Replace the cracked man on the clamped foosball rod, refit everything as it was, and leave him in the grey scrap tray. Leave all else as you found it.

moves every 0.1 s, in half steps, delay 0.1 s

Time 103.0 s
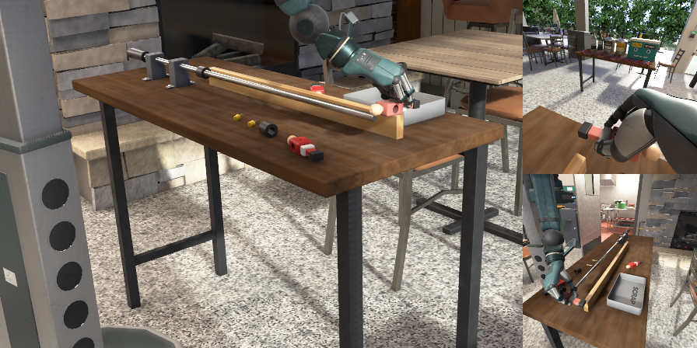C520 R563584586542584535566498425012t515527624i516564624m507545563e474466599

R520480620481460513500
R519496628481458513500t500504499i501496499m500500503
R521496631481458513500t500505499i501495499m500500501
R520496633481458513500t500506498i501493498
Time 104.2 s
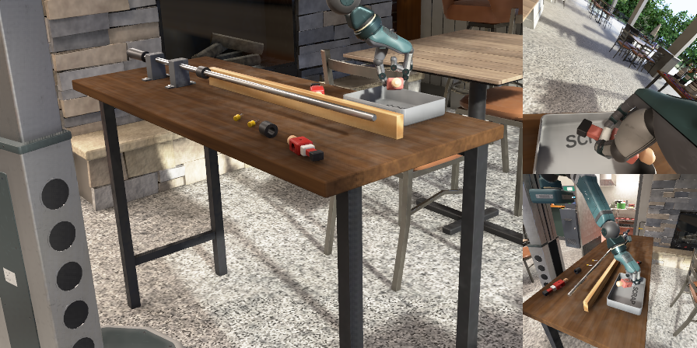C520 R571595647502598518599500489012t514527624i516563625m507545563e475487629

R501536504t501505499i501494498
R500530500t500503500i500497500
R500528500t500502500i500498500m500500501
R500518500t500501500i500499500
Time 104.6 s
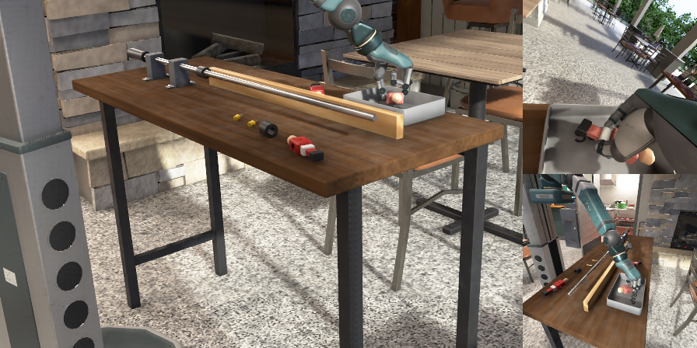C520 R571603648501598517600500491013t514526624i516564625m507545563e473497629

R500508500t500500499i500500499m500500499
Rt500497500i500503500m500500499
Rt500495500i500505500
Rt500490500i500512500m500499505
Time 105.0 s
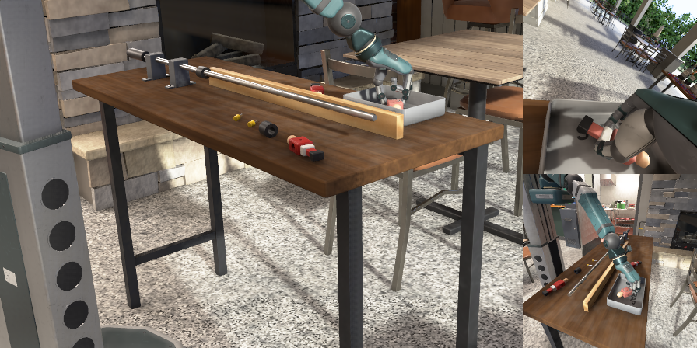C520 R571604648502598517600500491016t514524624i516566625m507545563e472498629

Rt501492500i500510500m500498507
Rt501495500m500498507
Rm499500506
Rm499501504
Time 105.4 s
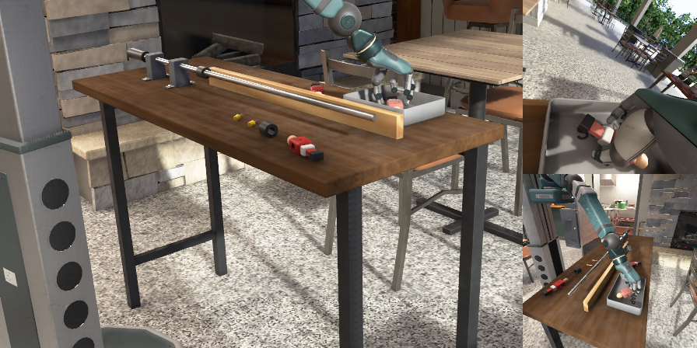C520 R571604648502598517600500491028t515516624i515576625m507542570e472498629

Rm500501503
Ri500501500
Rm500500501
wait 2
R497472495
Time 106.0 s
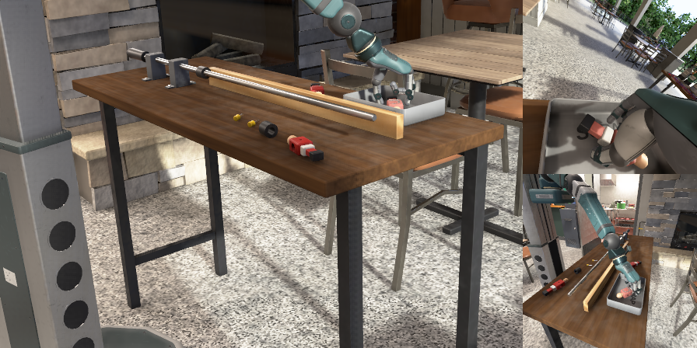C520 R571604648502598517600500491029t515516624i515577625m506543574e472498629

R497444489500502500500
R494414479501504496500
R481406467502508492500
R464412442503512490500
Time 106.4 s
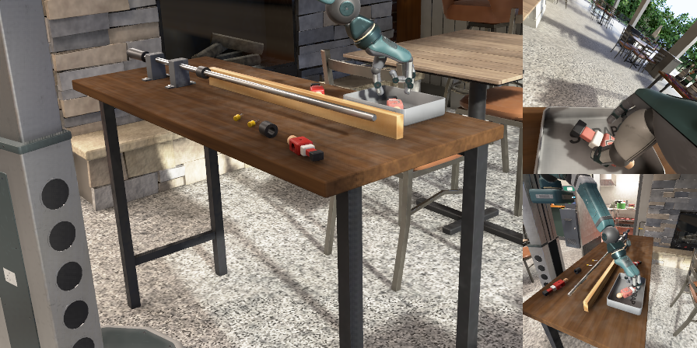C520 R570592645504598518599498488029t515516624i515577625m506543574e476476627

R447432418505516491500
R437462397505520491500
R433486390503522490500
R430500385502524492500
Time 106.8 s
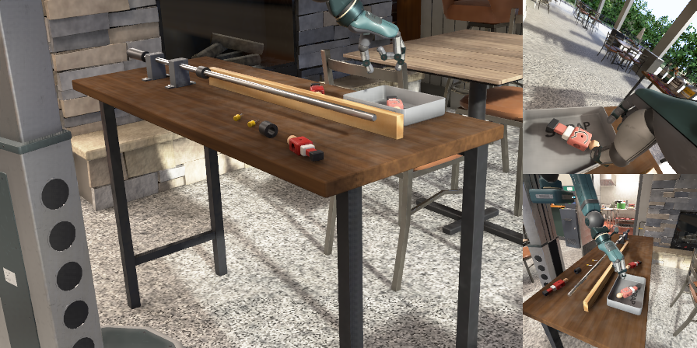C520 R559580628514597520597491476029t515516624i515577625m506543574e475458618

R428502384502524492500
R428502384503524490500
R431502383501526490500
R431502383501526490500
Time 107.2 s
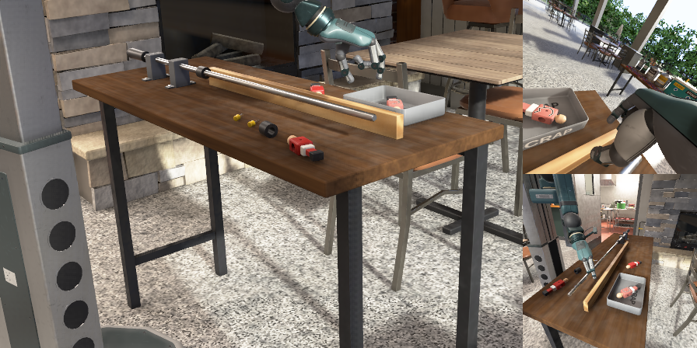C520 R545580605524595519590485460029t515516624i515577625m506543574e473453605

R430502385501528490500
R428502384501528490500
R428502384501528492500
R430508385499528491500
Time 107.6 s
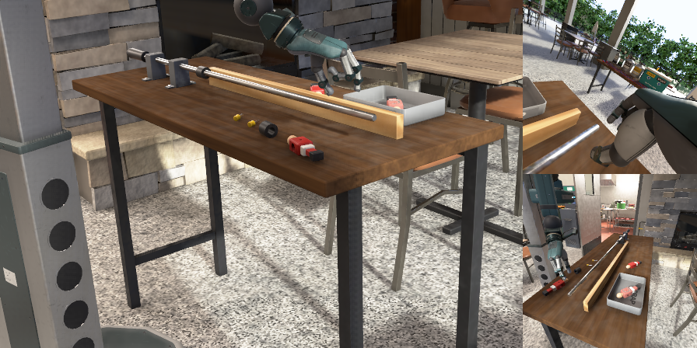C520 R531580581534593514579479442029t515516624i515577625m506543574e469452591

R434520392499528489500
R446538413499524491500
R458554434498518493500
R474554458497512495500
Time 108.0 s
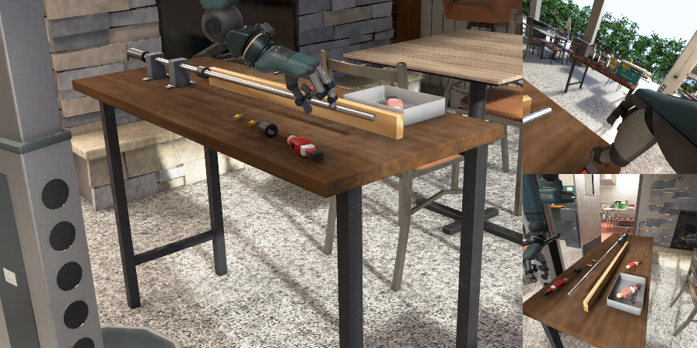C520 R519585561542590507566475430029t515516624i515577625m506543574e466460579

R483544474499508496500
R492524487499504497500
hold
hold
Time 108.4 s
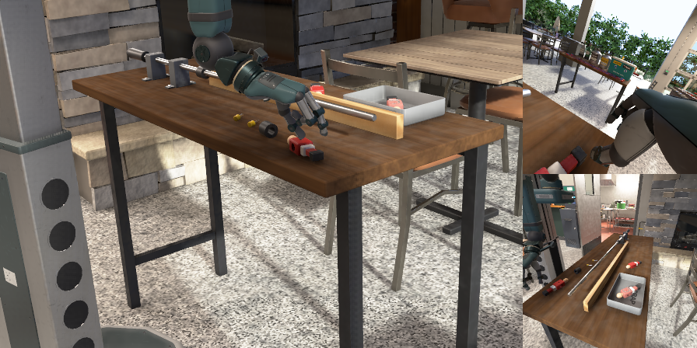C520 R517593556545589504562472427029t515516624i515577625m506543574e466467577

R500500500
R500504500
R498522499
R496540501
R504548501
